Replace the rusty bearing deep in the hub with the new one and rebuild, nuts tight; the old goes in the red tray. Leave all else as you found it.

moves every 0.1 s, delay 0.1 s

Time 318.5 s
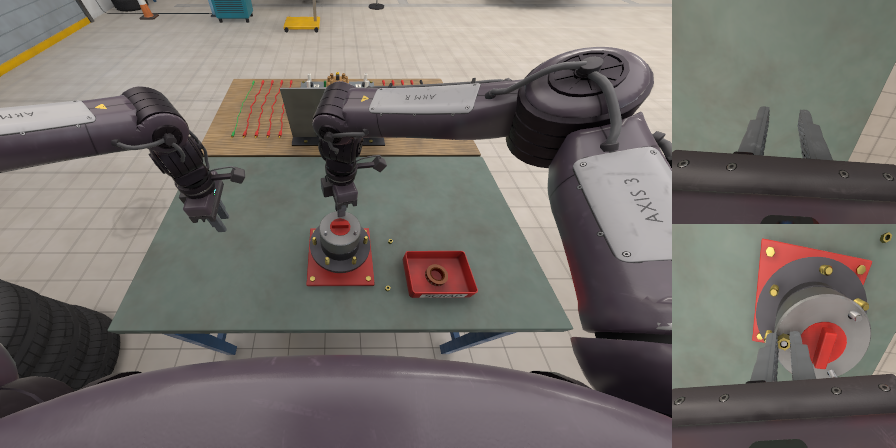C555 R501628353500600500516500401012e559534313 L427625342500600500509500400030e385530285 E500555

R499501498500556500500e496503501
R499501498500555500500e496500500
R499501498500555500500e495503501
R499501498500555500500e497504501
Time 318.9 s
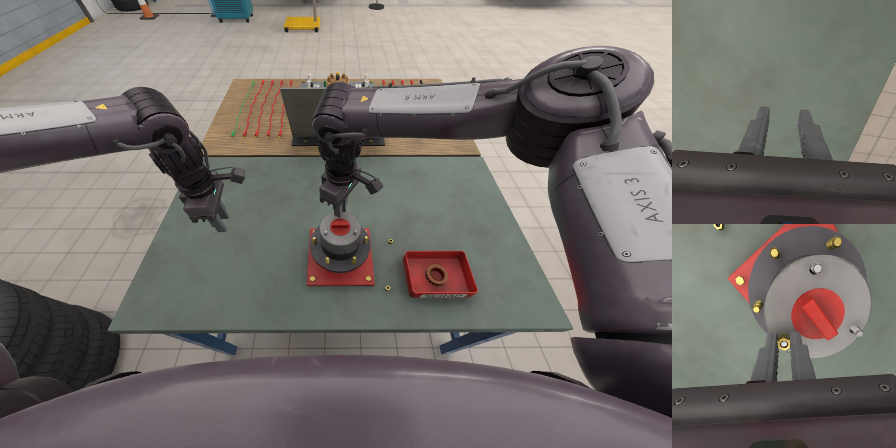C555 R501628353500600500438500422012e559534313 L427625342500600500509500400030e386530285 E500555

R499501498500551500500
R499501499500532500500
R500501499500512500500
hold
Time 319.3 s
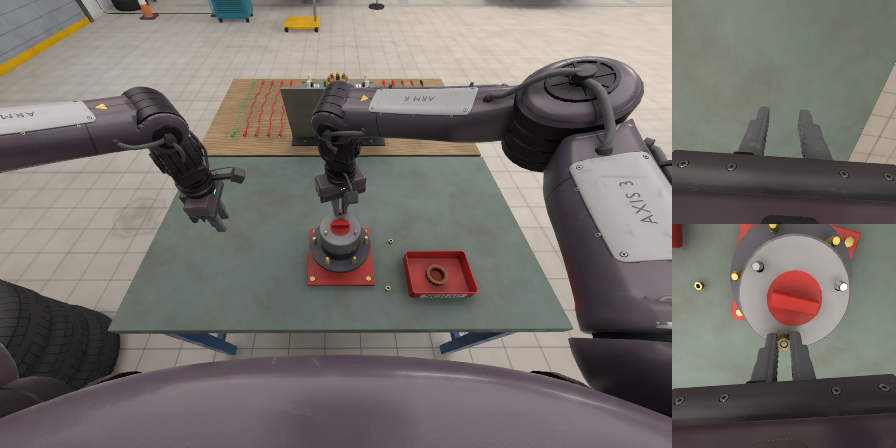C555 R501628353501600500405500470012e560536313 L427625342500600500509500400030e386530285 E500555

hold
R500501499500500501510
R500501499500500501507
hold
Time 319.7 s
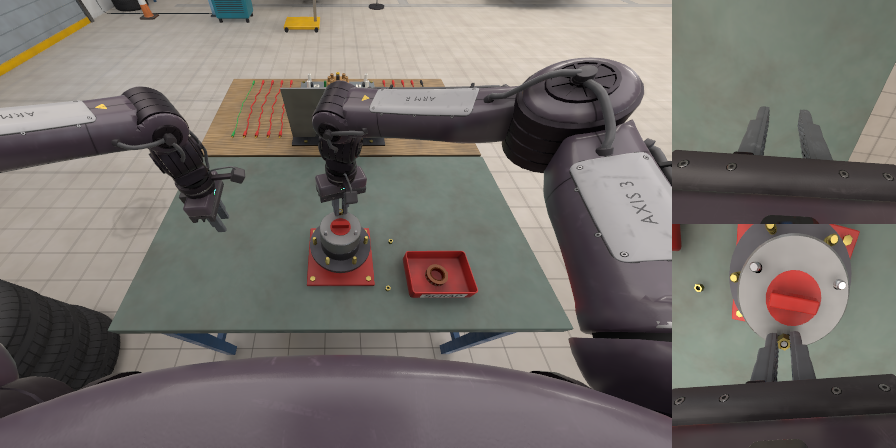C555 R501628353500600500404500471012e560536313 L427625342500600500509500400030e386530285 E500555

hold
hold
hold
R501498498500496500500
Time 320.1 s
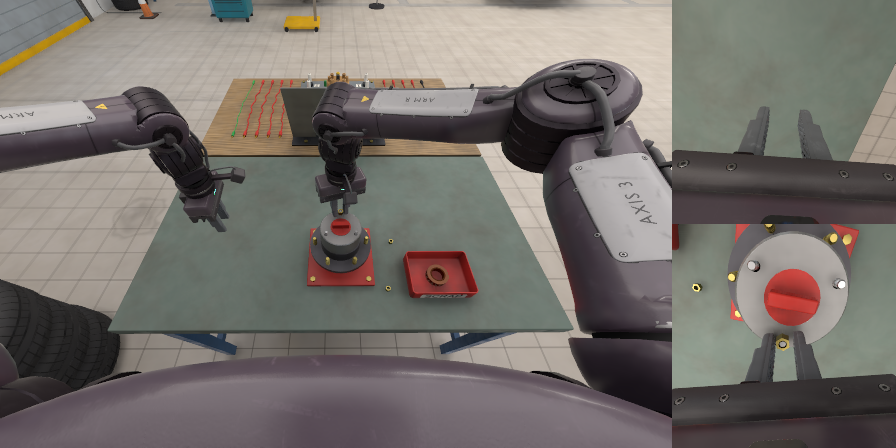C555 R501628352500600500404500471019e560537313 L427626342500600500509500400030e386530285 E500555

R501498498500476500500e494493499
R501499498500454500500
R501499499500445500500e491485497
R501499499500443500500
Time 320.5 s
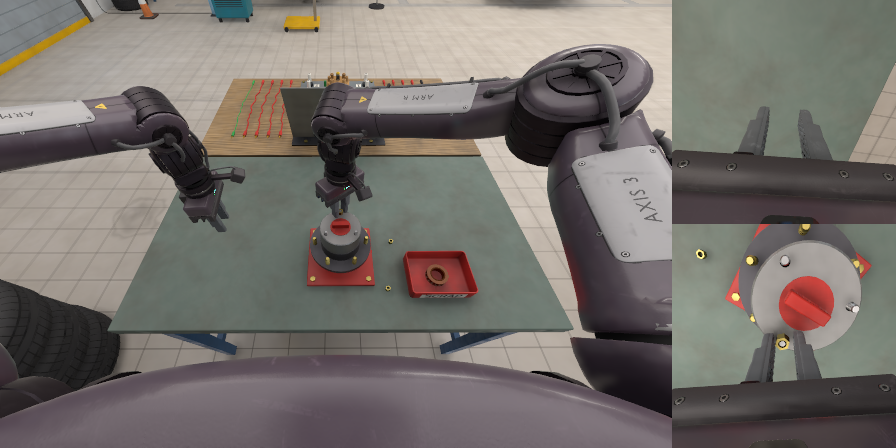C555 R501628352500600500428500431019e559534312 L427625342500600500509500400030e386530285 E500555

R501499499500443501500
R501499498500443501500e491486496
R502499499500442500500
R502499499500442500500
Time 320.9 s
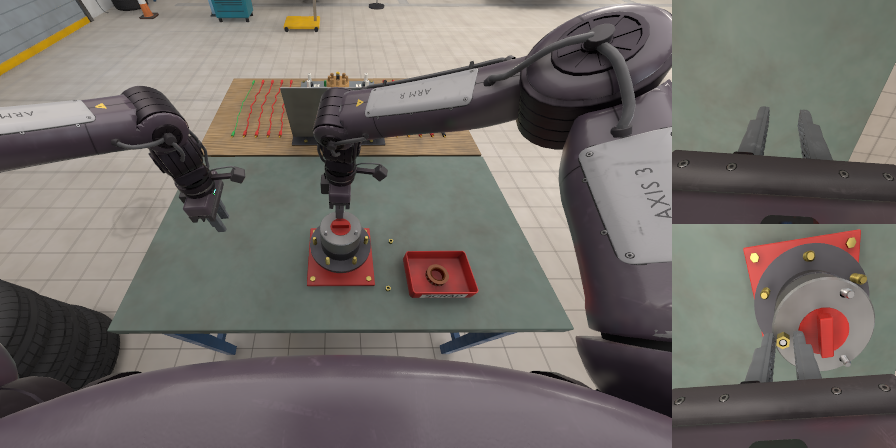C555 R501628352500600500507500400019e556526311 L427625342500600500509500400030e386530285 E500555

R501499499500443501500
R501499499500443501500e496499500
R501499499500443500500e498503501
R501500498500443500500e497502501
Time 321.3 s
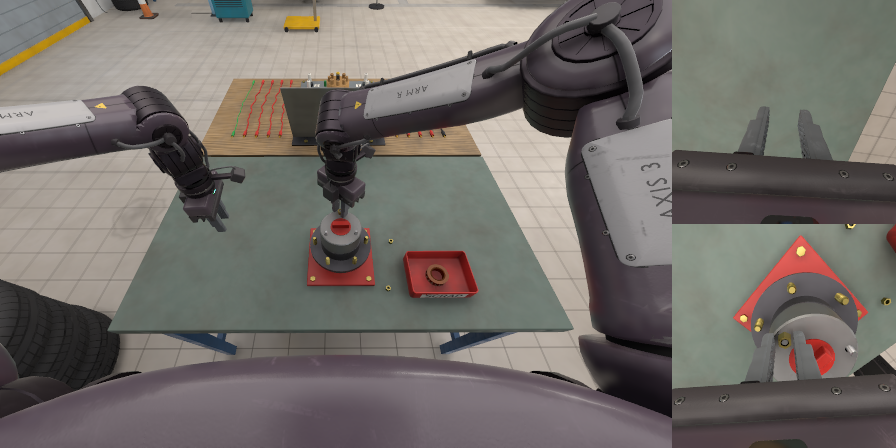C555 R501628353500600500581500441019e554522309 L427625342500600500509500400030e386530285 E500555

R501499498500443500500e497500500
R501499499500443500500e497501500
R501499499500442500500e498503501
R501499499500442501500e498504502
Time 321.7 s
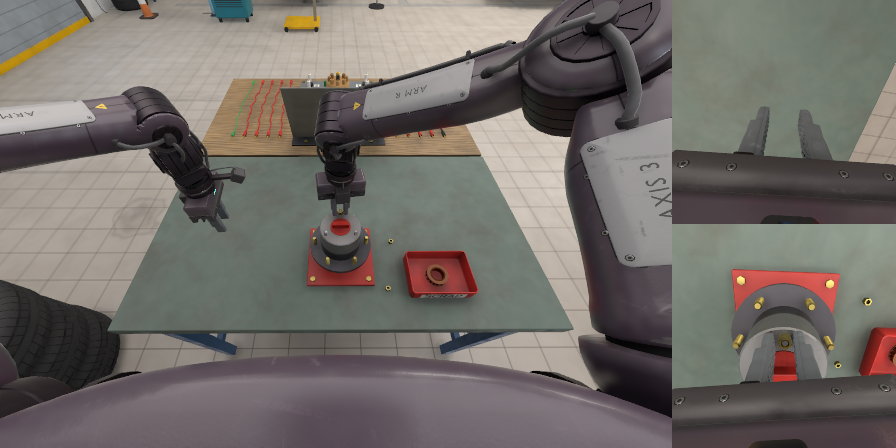C555 R501628352500600500597500524019e553522309 L427625342500600500509500400030e386530285 E500555

R501499499500443501500e498500500
R501499498500443500500e496501500
R501499498500443500500e497503501
R501499499499443500500e498505502
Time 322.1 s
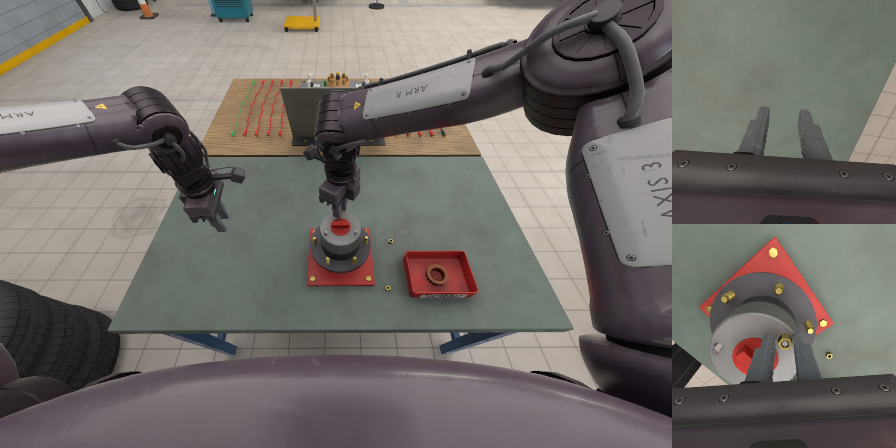C555 R501627352500600500544500590019e553521309 L427625342500600500509500400030e386530285 E500555

R501499499500443500500e497502501
R501500499500442501500e497500500
R501499499500442501500e497500500
R502499499500447500481
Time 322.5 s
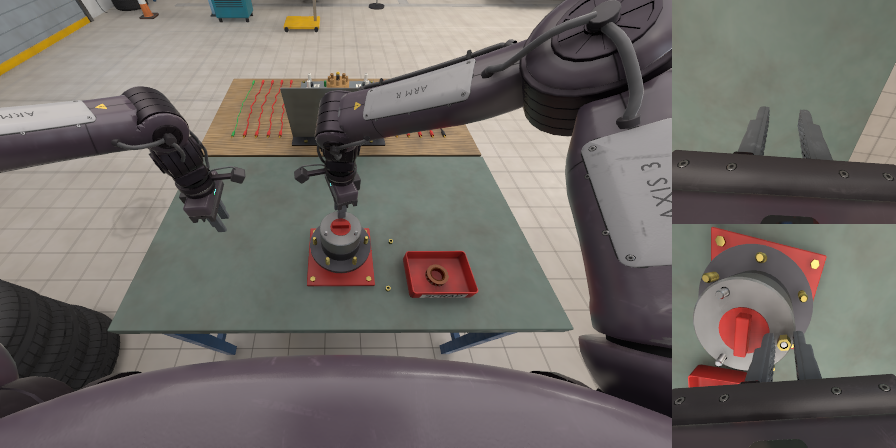C555 R501628352500600500459500591019e553522309 L427625342500600500509500400030e386530285 E500555

R502499498500467500500
R501499498500488500500
hold
R501500499500504500500
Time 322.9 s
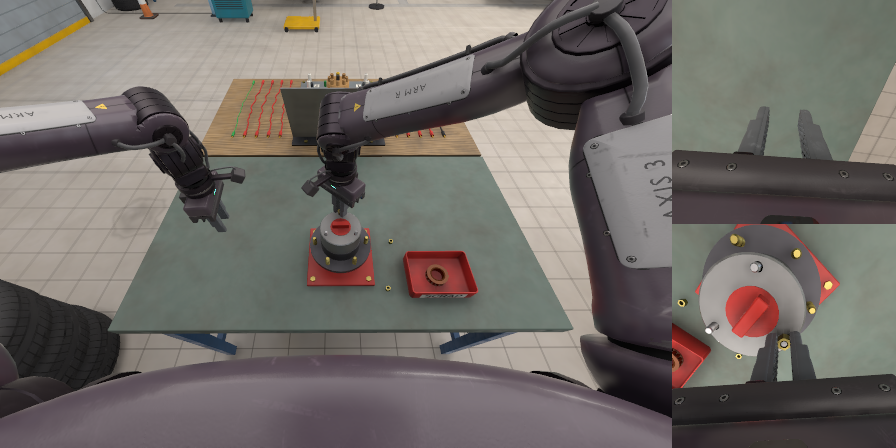C555 R501628352500600500427500568012e552519308 L427625342500600500509500400030e386530285 E500555

R501500499500525500500
R501500499500546500500
R501500499500556500500
R501500499500558500500
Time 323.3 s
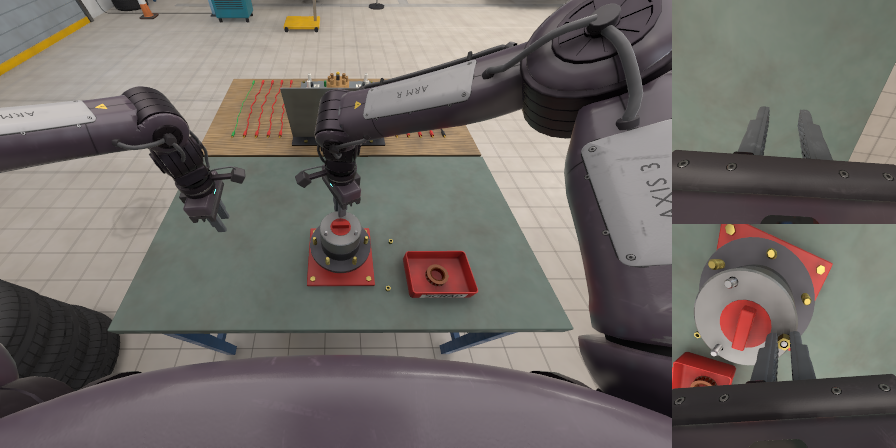C555 R501628352500600500465500594012e554522309 L427625342500600500509500400030e386530285 E500555

R501500498500557500500
R501500498500557500500
R501500498500557500500
R501500498500557500500
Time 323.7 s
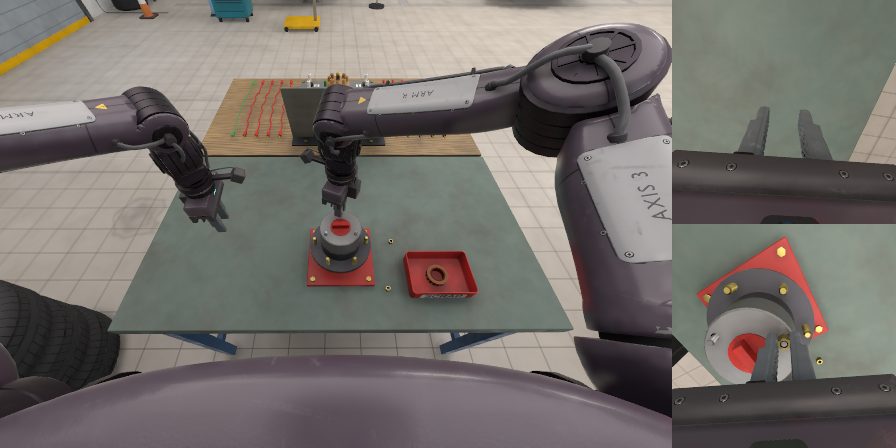C555 R501628352500600500550500587012e558530311 L427625341500600500509500400030e386530285 E500555

R501500497500558500500e500513503
R501500497500557499500e497505501
R500500497500557499500e495500500
R500500497500557499500e495503501
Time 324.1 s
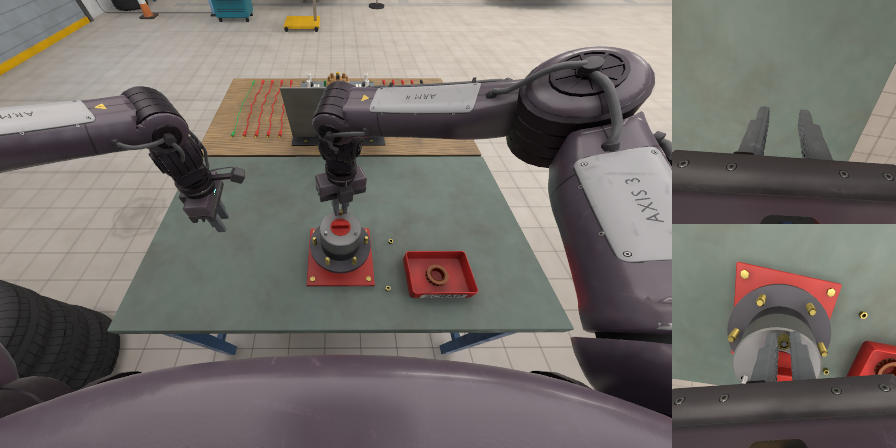C555 R501627353500600500598500518012e560534312 L427625341500600500509500400030e386530285 E500555

R500500497500557500500e496503501
R500500497500557500500e496499500
R500500497500557500500e496503501
R499500497500557500500e495503501
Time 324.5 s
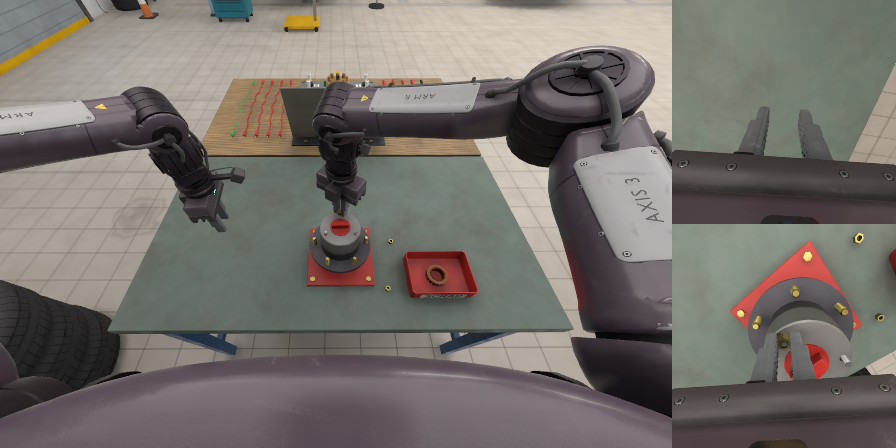C555 R501628353500600500577500436012e559534312 L427625341500600500509500400030e386530285 E500555

R499500497500557500500e495499500
R499500498500557500500e495503501
R499500498500557500500e496503501
R499500498500557500500e496499500
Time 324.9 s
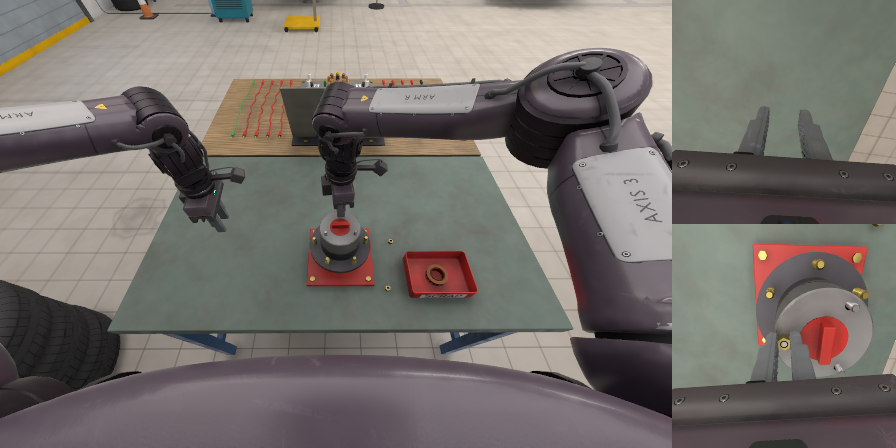C555 R501628353500600500500500400012e559534313 L427625342500600500509500400030e385530285 E500555

R499500498500557500500e497500500
R499500498501557500500e496503501
R499500499501557500500e497500500
R499500499500553500500e496500500
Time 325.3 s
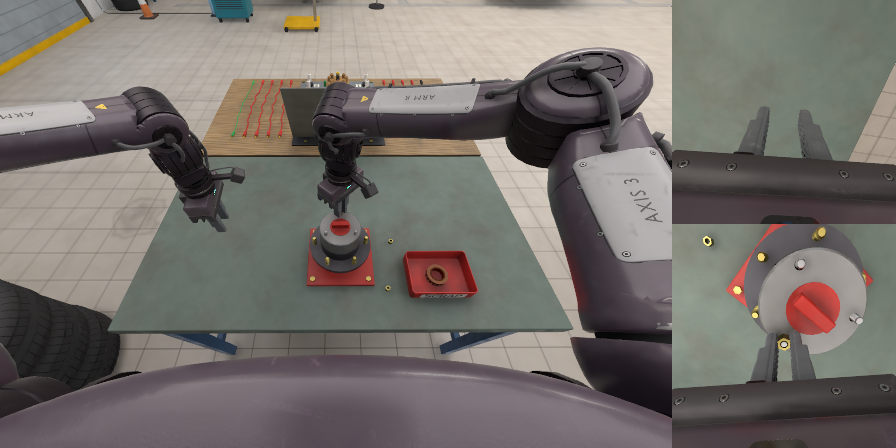C555 R501628352500600500424500435012e559534313 L427625342500600500509500400030e386530285 E500555

R499500499500533500500
hold
hold
R500500499500500500500
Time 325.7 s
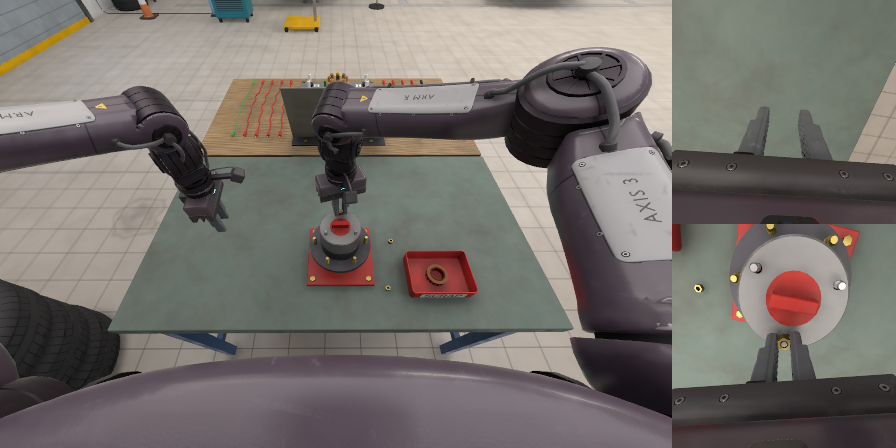C555 R501628352500600500404500471012e559534313 L427625342500600500509500400030e386530285 E500555

hold
R500500499500499500510
R500500499500499500507
hold
hold
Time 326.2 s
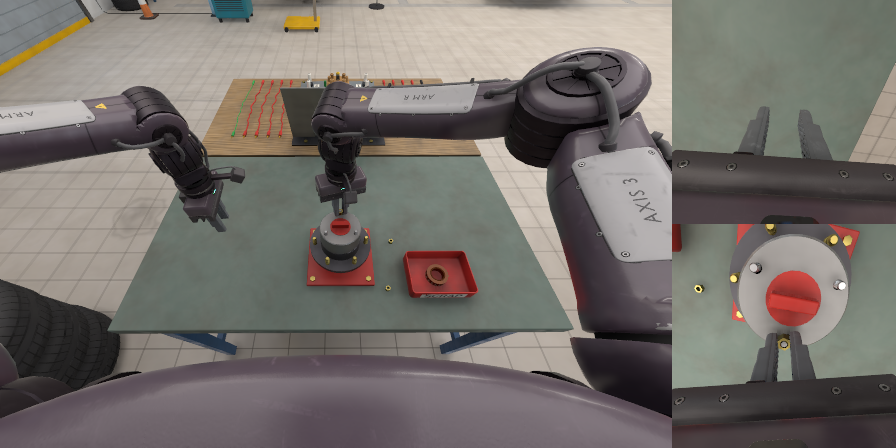C555 R501628352501600500404500471012e559534313 L427625342500600500509500400030e386530285 E500555

hold
R501499499
R501499499501496501500
R501499498500476501500
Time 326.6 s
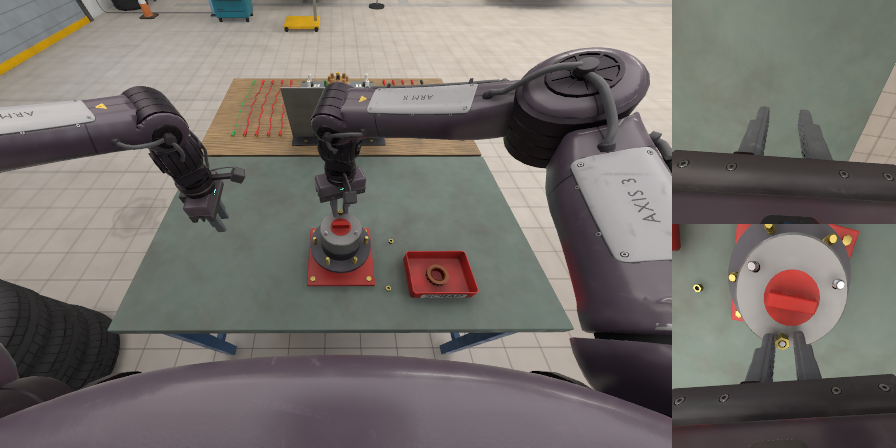C555 R501628352501600499404500471019e559534312 L427625341500600500509500400030e386530285 E500555

R502499498500454500500e492489498
R501499499500444500500
R501499499500443500500
R501499499500443500500e490485496
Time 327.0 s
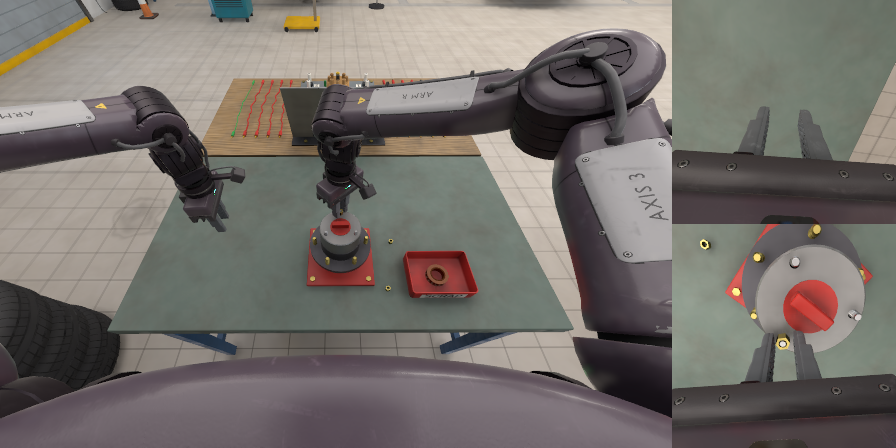C555 R501628352500600500436500423019e558530312 L427625342500600500509500400030e386530285 E500555

R501499499500443501500
R501499499500443501500
R501499498500443500500
R501499498500443500500e494497499
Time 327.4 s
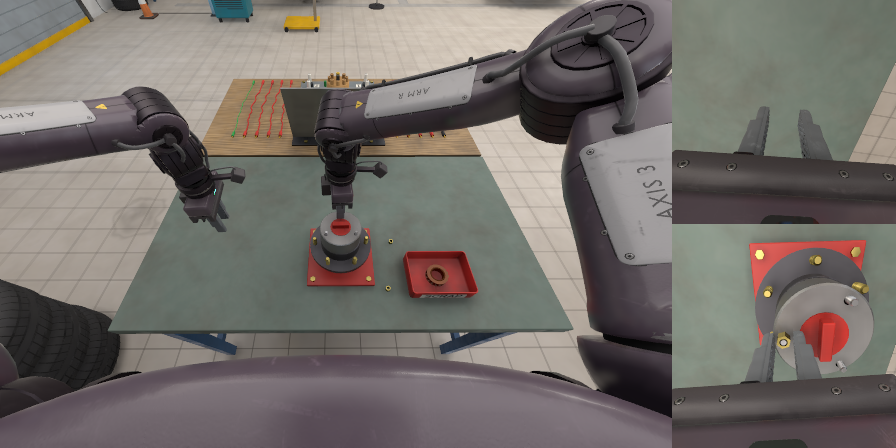C555 R501628352500600500517500402019e555524310 L427626342500600500509500400030e386530285 E500555

R501499499500443500500e499504501
R502500499500443500500e498503501
R502500499500442501500e497500500
R501499499500442501500e497502501
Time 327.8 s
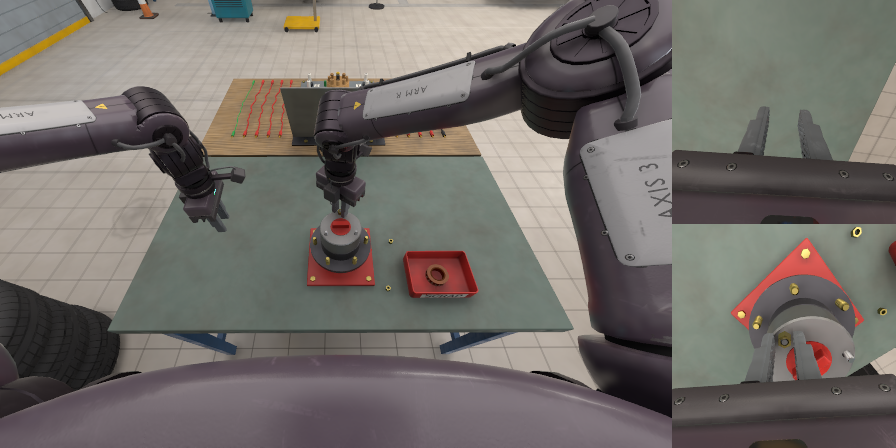C555 R501628352500600500587500450019e554522309 L427625342500600500509500400030e386530285 E500555

R501499499500443500500e497503501
R501499499500443500500e497502501
R501499498500443500500e497502501
R501500498500443500500e497501500
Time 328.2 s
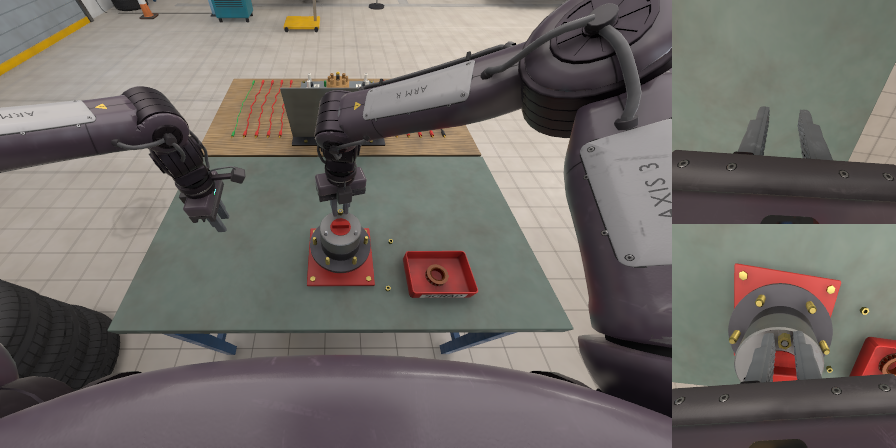C555 R501628352500600500594500534019e554522309 L427625342500600500509500400030e386530285 E500555

R501500499500443501500e497501500
R501499499499443501500e498503501
R501499499500442500500e499505502
R501499499500442500500e497502501
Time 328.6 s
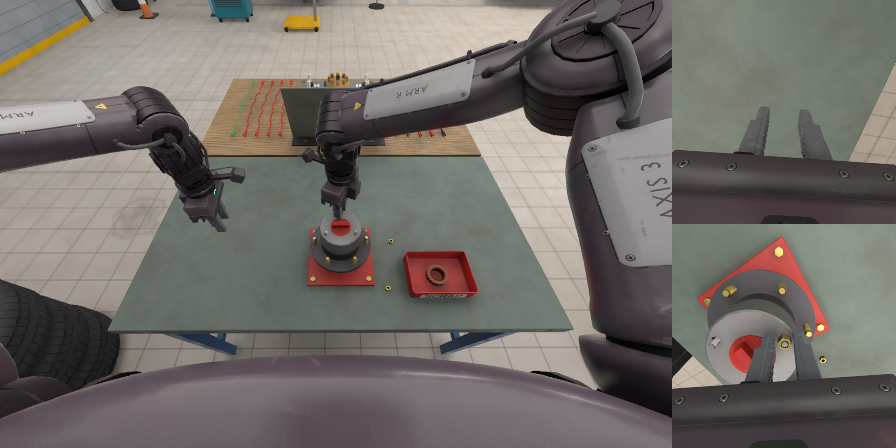C555 R501628352500600500534500594019e553522309 L427625342500600500509500400030e386530285 E500555

R501499498500443500500e496500500
R501499498500443500500e497501500
R501500498500447500481
R501499499500467500500
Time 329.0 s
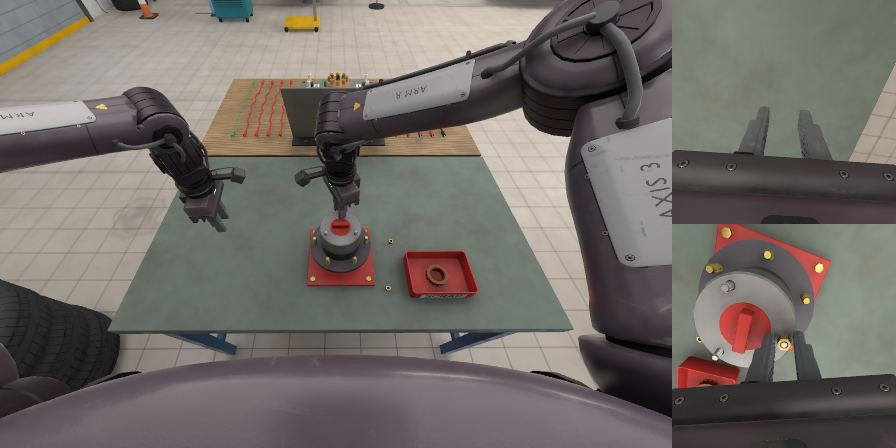C555 R501628352500600500450500587019e553522309 L427625342500600500509500400030e386530285 E500555

R501499499500488500500
hold
hold
hold
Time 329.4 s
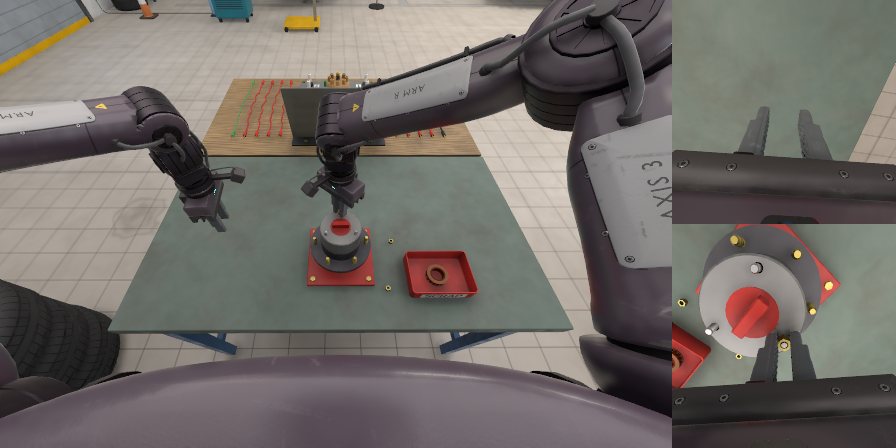C555 R501628352500600500426500568012e552520308 L427625342500600500509500400030e386530285 E500555

R501500500500505500500
R501500500500525500500
R501500500500546500500
R501500499500555500500
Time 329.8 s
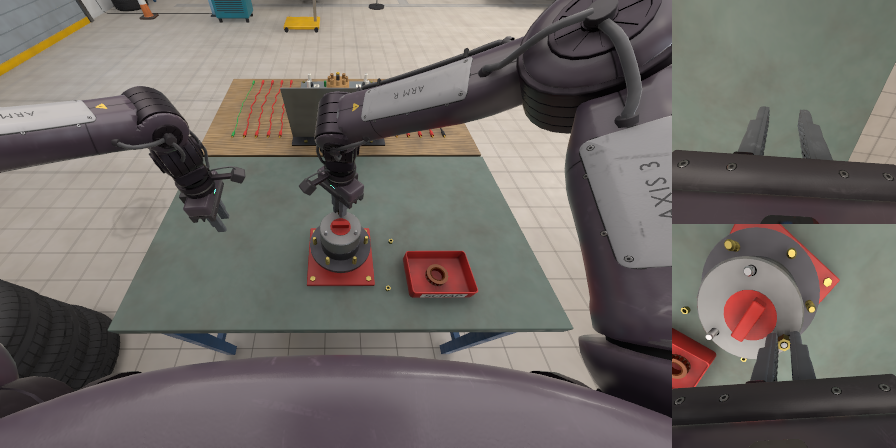C555 R501628352501600500438500579012e553521309 L427625342500600500509500400030e386530285 E500555

R502500499501557500500
R502500499501558500500
R502500498501558500500
R502500498500558500500
